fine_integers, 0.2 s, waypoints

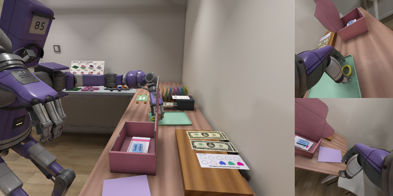R 556 -225 1000, 0 0 -100, 100 0 0, 30, tips 15 25 124, 21 69 125, 4 69 125, -12 70 122. L 623 351 811, 0 0 -100, -59 81 0, 54, tips 15 -12 125, 21 -81 125, 4 -81 125, -13 -82 122. Base. Camera 876 -445 1170, -33 90 -29, 94 35 0
55626,-22536,100021,-22217,-22209,-4,2963,1459,2460,12448,2097,6906,12512,408,6940,12487,-1240,7022,12172,62273,35067,81134,-9710,29855,2,5434,1501,-1198,12454,2125,-8129,12543,353,-8135,12531,-1286,-8216,12173,0,0,0

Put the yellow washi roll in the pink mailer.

55619,-22539,100015,-22217,-22207,-2,2980,1468,2427,12454,2094,6913,12510,411,6952,12488,-1245,7050,12177,62238,34971,79734,-9465,29964,8,5467,1512,-1168,12456,2122,-8148,12544,355,-8143,12529,-1284,-8234,12175,-11,20,0
